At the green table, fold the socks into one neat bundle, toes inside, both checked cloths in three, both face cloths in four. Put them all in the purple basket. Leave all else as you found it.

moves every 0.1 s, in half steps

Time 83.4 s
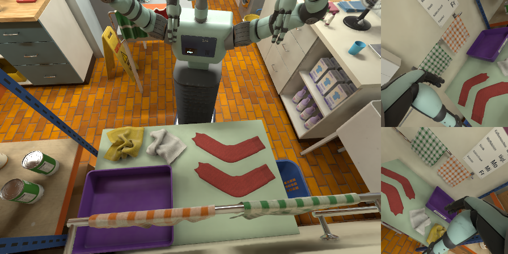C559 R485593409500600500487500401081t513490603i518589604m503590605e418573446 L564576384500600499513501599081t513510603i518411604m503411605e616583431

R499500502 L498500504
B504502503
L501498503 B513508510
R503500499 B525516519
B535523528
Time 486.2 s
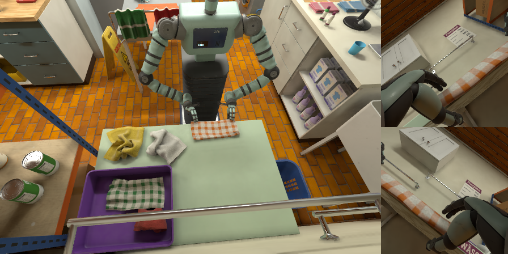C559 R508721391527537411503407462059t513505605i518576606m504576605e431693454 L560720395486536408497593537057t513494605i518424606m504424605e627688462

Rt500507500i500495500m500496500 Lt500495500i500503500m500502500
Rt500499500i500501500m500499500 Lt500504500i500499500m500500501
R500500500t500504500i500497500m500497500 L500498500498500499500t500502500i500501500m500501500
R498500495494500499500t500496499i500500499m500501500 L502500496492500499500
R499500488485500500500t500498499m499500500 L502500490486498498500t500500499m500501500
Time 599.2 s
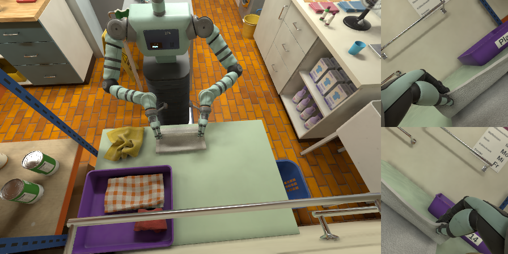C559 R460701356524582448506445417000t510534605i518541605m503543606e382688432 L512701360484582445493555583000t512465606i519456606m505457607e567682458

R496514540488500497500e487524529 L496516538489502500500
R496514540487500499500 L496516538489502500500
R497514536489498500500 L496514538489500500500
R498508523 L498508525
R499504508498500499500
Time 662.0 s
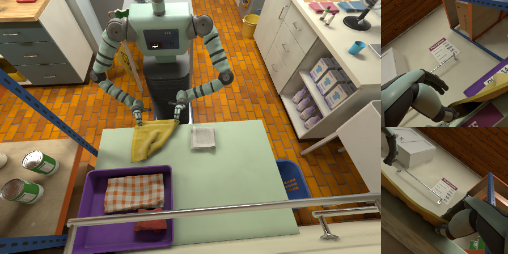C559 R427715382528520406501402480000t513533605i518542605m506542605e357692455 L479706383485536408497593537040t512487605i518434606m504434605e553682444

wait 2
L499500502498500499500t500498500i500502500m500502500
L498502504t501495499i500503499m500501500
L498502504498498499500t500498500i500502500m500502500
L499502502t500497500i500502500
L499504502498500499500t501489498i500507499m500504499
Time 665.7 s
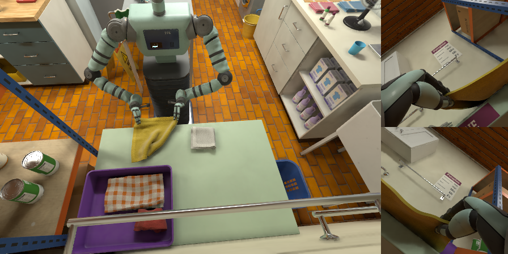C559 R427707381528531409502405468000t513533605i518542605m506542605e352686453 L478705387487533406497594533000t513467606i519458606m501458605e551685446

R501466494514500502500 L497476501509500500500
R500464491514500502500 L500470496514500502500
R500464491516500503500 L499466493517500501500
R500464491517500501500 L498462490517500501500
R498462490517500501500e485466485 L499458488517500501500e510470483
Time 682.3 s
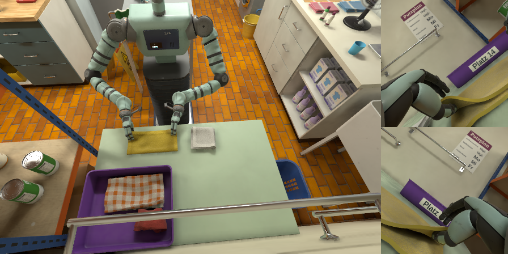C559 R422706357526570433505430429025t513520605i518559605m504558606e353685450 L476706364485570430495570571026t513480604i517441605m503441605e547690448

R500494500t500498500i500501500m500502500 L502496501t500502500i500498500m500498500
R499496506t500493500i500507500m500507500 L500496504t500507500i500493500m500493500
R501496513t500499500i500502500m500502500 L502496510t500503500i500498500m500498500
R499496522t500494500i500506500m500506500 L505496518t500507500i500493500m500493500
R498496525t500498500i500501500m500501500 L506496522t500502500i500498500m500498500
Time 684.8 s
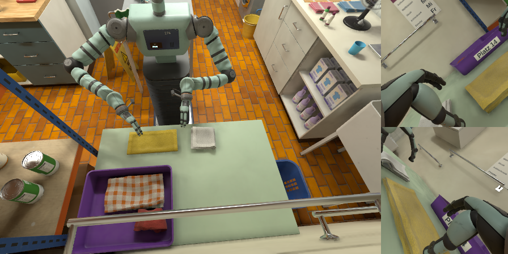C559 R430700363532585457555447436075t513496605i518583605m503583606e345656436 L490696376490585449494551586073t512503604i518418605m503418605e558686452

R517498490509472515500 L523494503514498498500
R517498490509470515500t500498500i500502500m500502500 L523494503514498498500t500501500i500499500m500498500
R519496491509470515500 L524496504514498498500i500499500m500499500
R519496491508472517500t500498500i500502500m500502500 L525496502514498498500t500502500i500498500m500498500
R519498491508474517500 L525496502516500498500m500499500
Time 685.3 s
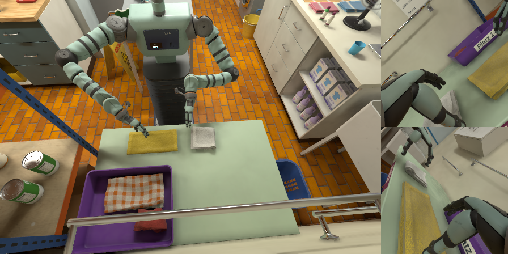C559 R436700360529592473578461451080t512493604i518586605m503585606e355634423 L496695377493592461493539592076t512505604i518416605m503416605e561682451

R519500491508474517500 L527498503519500497500t501502500i500498500m500498500
R522502490508472517500 L528498501519500497500i500499500
R524504491508472517500t500499500i500501500m500502500 L530498500519502497500i500499500
R526506492508474517500 L530500502519502496500m500499500
R526506492506474516500i500502499 L530500502519502496500t500501500i500499500m500498500
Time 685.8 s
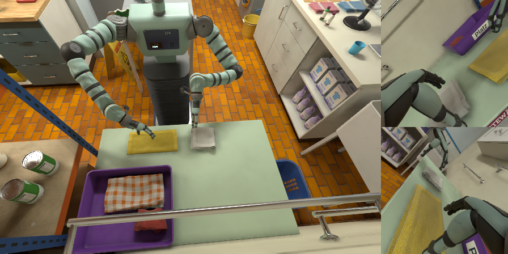C559 R442701357520597486593476471081t513492604i518587605m503587606e375619413 L505695377495597478495522598080t513507604i518414605m503414605e566677450

R523508493507474514500t500499500 L528500501519502497500
R523510493507474514500t500498499m500501499 L528500501519500497500t500502500i500499500
R520510494506474516500t500499500e557518486 L526502501519500496500m500499500
R517510497506474516500t500499500i500501500m500502500e547528488 L523502502518502495500i500499500m500498500
R512512497506472516500e548534491 L521502503517502497500t500501500
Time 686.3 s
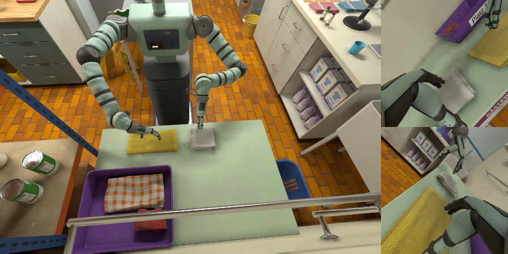C559 R447704355509600496600491496081t512490603i518589604m503589605e392622409 L512696378499600496497504600081t513509604i518413605m503412605e568671449

R507514499507474514500m500501500e545538492 L517502501517502497500m500499500
R504516502505486509500e527532494 L513504501512502499500
R501520503e505526498 L510508502
R499520502e498522499 L510506502500502500500
R499520502e497524501 L507504503
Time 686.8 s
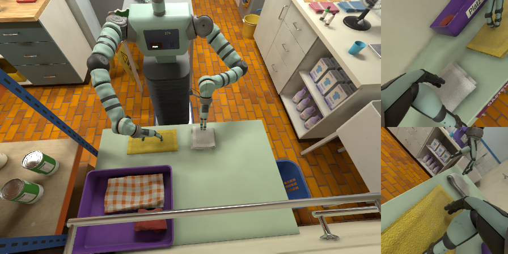C559 R448709355502600501600498508081t512490603i518589604m503590605e398630407 L516698378500600505499495600081t513510604i518413605m503411605e570669448

R499516502e500518500
R499512502 L499500502
R499510502
R499508502
hold
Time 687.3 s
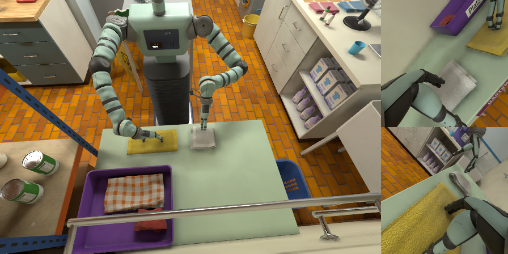C559 R448713355502600501600498507081t512489603i518589604m503590605e398633407 L516698378500600505499495600081t513510604i518413605m503411605e570669449

hold
R498502499500512500500t501500500
R500502496500524500500i499500500
R500502496500526500500
R497502497500526500500m500499501
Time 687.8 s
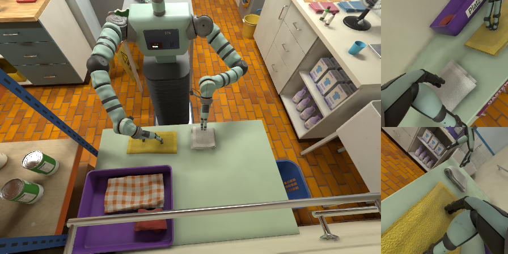C559 R448713354502600500600498496081t512489603i518589604m504590605e396631407 L516698378500600505499495600081t513510604i518413605m503411605e570669449

R497502497500528500500
R497502497500528500500
R497502497500528500500
R498502499500528500500t502501500
R498502499500528500500
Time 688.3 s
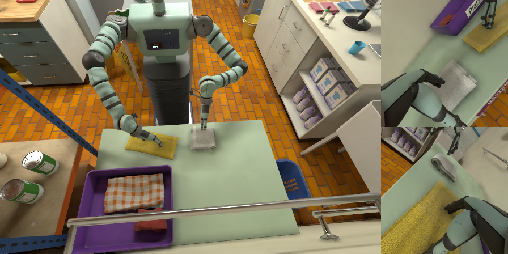C559 R448713353502600500595498468081t512489603i517589604m504590606e394626408 L516698378500600505499495600081t513510604i518413605m503411605e570669449

R496502498500528500500
R496502500500528500500i501501500m499498500
R496502500500528500500
R496502500500528500500t501501500
R496504500500528500500m499499500
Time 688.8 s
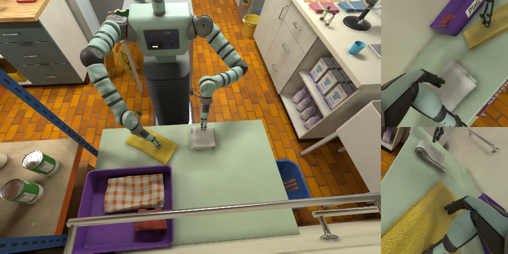C559 R447713352502600499583498445081t513490603i518589604m504589605e394622408 L516698378500600505499495600081t513510604i518413605m503411605e570669449

R496502500500528500500t501502500
R494502499499528502500
R496502500499528502500t502502501
R495502502500528500500t502502501
R495502502500528500500t502503501
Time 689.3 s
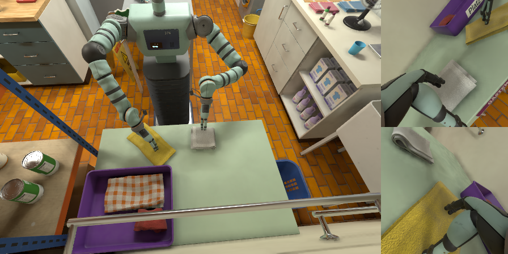C559 R446712351502600498566497425081t513491603i518589604m503589605e399617409 L517698378500600505499495600081t513510604i518413605m503411605e570669449

R495504502502528501500t502504501m499500500
R495502502500528500500t501502500
R497502503500526500500i499500500
R495502502500526500500
R494504504500526500500
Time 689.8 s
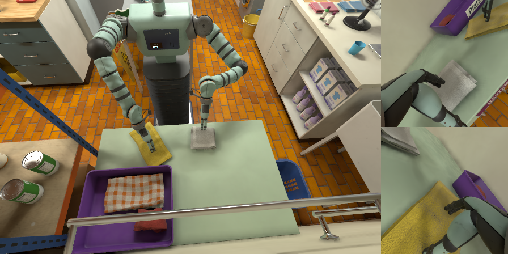C559 R445713351502600498545498411081t513494603i517589604m503590605e406613410 L516698378500600505499495600081t513510604i518413605m503411605e570669449

R496502505500526500500m500499500e523494503
R496502505499526502500t502500500e519498502
R495504507499526502500i501500500e513500501
R495502507500526500500e514498502
R495502507500526500500e516498503
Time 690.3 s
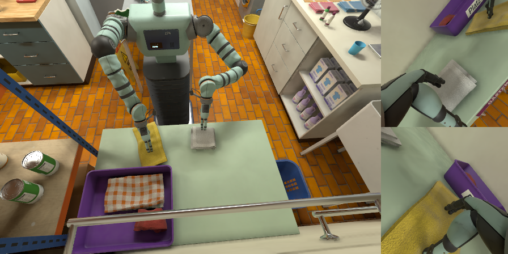C559 R444712352501600498523498403081t513494603i518589604m503590605e410611411 L516698378500600505499495600081t513510604i518413605m503411605e570669449

R497504507500526500500e510500502
R497502507500520500500m500500501e503504499
R496502509502512501500e498502499
R497502512500510500500e490504498
R496504514500510500500e490504498
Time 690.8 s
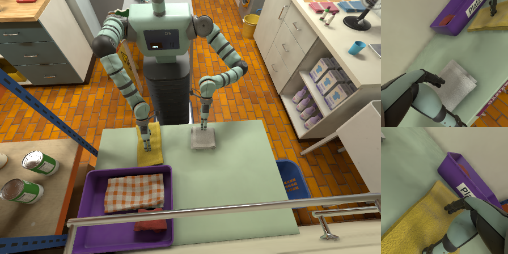C559 R444712354500600498506498400081t514494603i518589604m503591605e410611411 L517698378500600505499495600081t513510604i518413605m503411605e570669449

Rm500498500
R498502505i499501500
R498502504
hold
hold
Rt500501500
Rt499500500
Rm500498501
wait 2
Ri501499500m500498500
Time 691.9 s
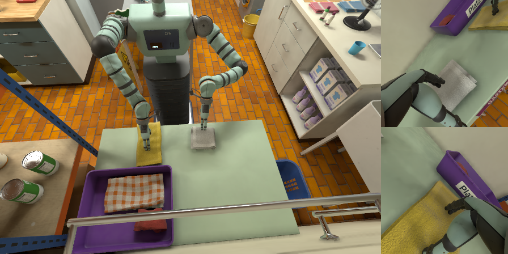C559 R443712355500600498504498400081t514494603i517590604m503590606e410611411 L517698378500600505499495600081t513510604i518413605m503411605e570669449

hold
Rm500498500
hold
hold
hold
hold
hold
Rm500499500
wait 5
Rt499500499
hold
Rt499500500
hold
hold
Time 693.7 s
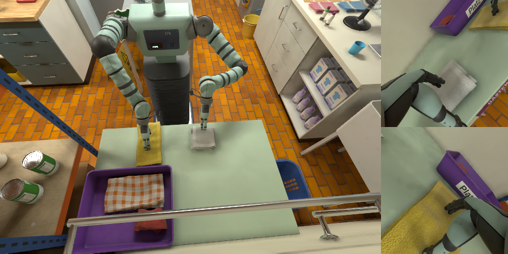C559 R443713355500600498504498400081t513494603i518589604m503589605e410611411 L517698378500600505499495600081t513510604i518413605m503411605e570669449

Rt499501500m500499501
hold
Ri499500500
Rm500499500
hold
hold
Ri501500500
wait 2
R498494504
R498484505500498500500e484490502
R497482507t500499500e478490501
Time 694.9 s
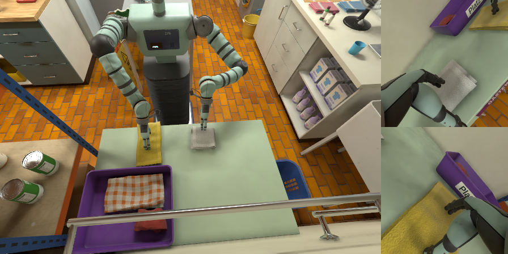C559 R443711355500600498505498400081t513494603i518589604m503589605e408610411 L517698378500600505499495600081t513510604i518413605m503411605e570669449

R496484509500498500500t500501502i500497501m500497500e479490502
R494488515498498499500t500496501i500500501m500501500e474496499 L499500502
R495490522494498499500t500501502i500497502m500498500e468498499
R493492530492500499500t500497500i500501500m500502500e461504498
R495492537493498497500m500501500e451510498
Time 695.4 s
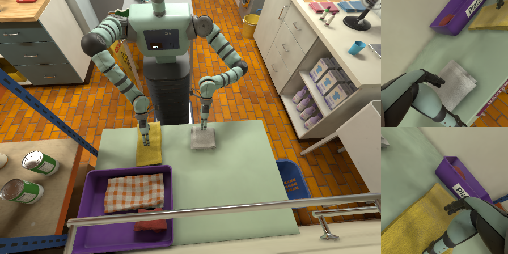C559 R442708360501600494506494400081t512492604i518587605m503588605e400609411 L517698378500600505499495600081t513510604i518413605m503411605e570670449

R494492543492498499500m500501500e448514499
R492496547492500499500i500501500e454516499
R494496543493498497500e458516501
R495498541491498496500e456526500
R494502539486500496500e459534499
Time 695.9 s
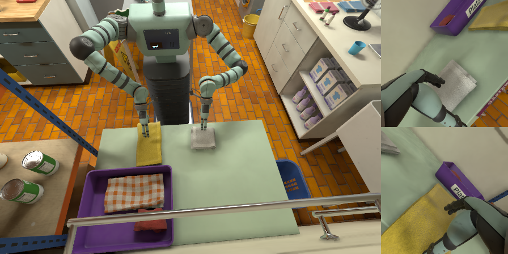C559 R441706371503599486507485401081t512490603i518588605m503589605e387613411 L516698378500600505499495600081t513510604i518413605m503411605e570669449

R492506538484500497500e461546498
R494510539482498496500e463554499 Le502494496
R495514537480498496500e470562500
R495514535478498495500e468568503
R496518533479498493500e469574506
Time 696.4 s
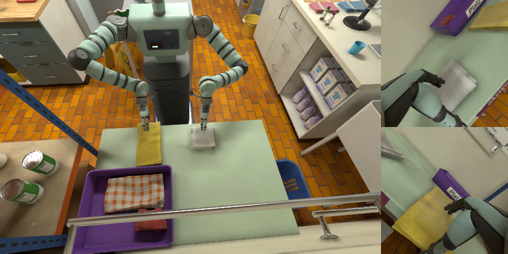C559 R439709380507595468508468406081t512490603i518588605m503589605e377628411 L516698378500600505499495600081t513510604i518413605m503411605e570669449

R495518526481500494500e472572509
R495518522480500496500t500501501i500499501m500499500e475574513
R496516518476498496500e477574516
R498516514474496495500t500502501m500498500e480574520
R499518513472496494500e481572522
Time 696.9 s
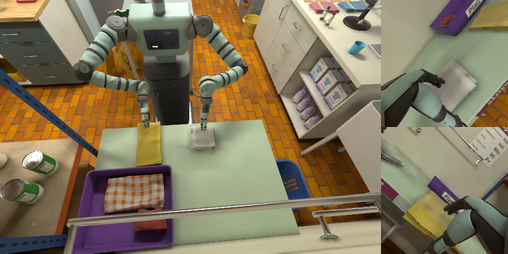C559 R439712385512585449507448415081t512491604i518586605m503588605e370648415 L516698378500600505499495600081t513510604i518413605m503411605e570669449

R498518510473496492500t500502501i499500500m500498500e484568526
R499516508473498492500t500504501i500499500e486564527
R499516508474498495500t500502500m500498500e490560528
R499514508474496495500t500503501m500499500e491554529
R499512506472496494500t500507501i500497501m500497500e492550527
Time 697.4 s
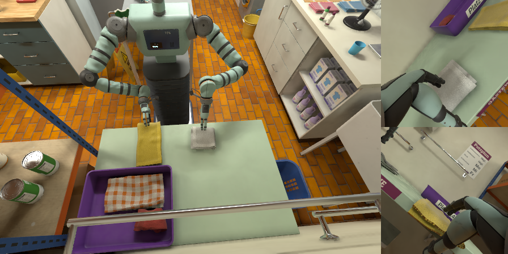C559 R439716386518569430505428431077t513495605i518584606m503585605e366665423 L516698378500600505499495600081t513510604i518413605m503411605e570668449

R498510504472496494500t500501500i500499500m500500499e494548528
R498508504471496496500t500506501i500496501m500498500e497544527
R499508502469496495500t500498499i500501499m500498500e501540527
R498508499469496495500t500501499i500498499m500494500e503540528
R498508499471496496500e504538526
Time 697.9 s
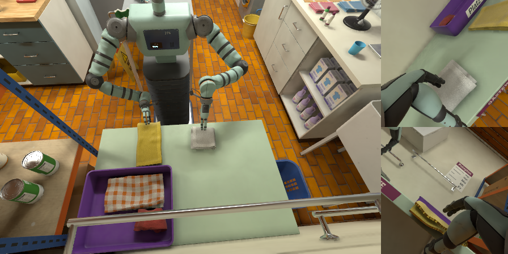C559 R438717386523546414504411454070t513499605i518582606m504582605e366677430 L516698378500600505499495600081t513510604i518413605m503411605e570669449

R499506497471496496500t500502499i500497499m500495500e507536525
R500504496472496494500t500502500i500499500m500499500
R500504496474494495500t500510501i500493501m500496500e512532523
R499504497484496497500t500501500i500498500m500499500
R499502502494500499500
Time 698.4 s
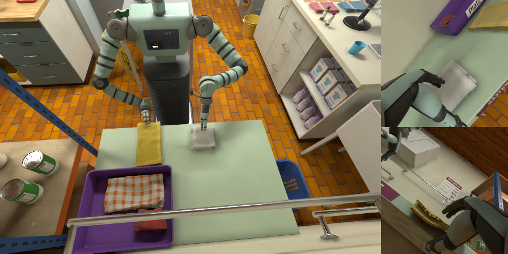C559 R439718384528523407501403476058t513505605i518575606m504576605e368685436 L516698378500600505499495600081t513510604i518413605m503411605e570669449

hold
hold
R499494497t500503500i500498500m500499500
R500492496497500501500t500508500i500494500m500497500e497500503
R501492494496500500500t500501500i500499500m500499500e498504505
